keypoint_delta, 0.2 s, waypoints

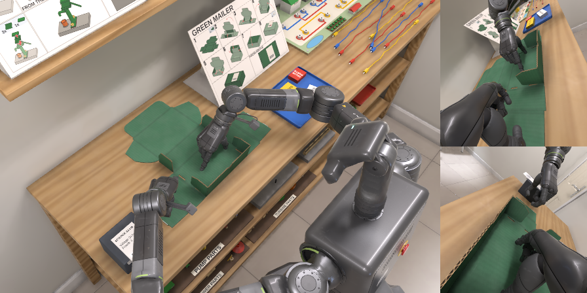R 0 1185 825, -2 100 0, -66 -1 -75, 72, tips 15 -14 122, 15 102 125, 6 43 74, -9 40 66, -21 39 60. L -123 1151 640, 2 100 8, -17 8 -98, 28, tips 17 -17 106, 16 -76 107, 7 -44 74, -10 -40 66, -21 -39 60. Base. Camera 2018, 1 81 59, 100 -2 0

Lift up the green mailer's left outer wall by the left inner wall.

R502521501494499487514500510t503508502i503500500m500500500r500500500l500500499 L481510492493500497513500501t500500500i500500500m500500500r499500500l500501499 B500500500
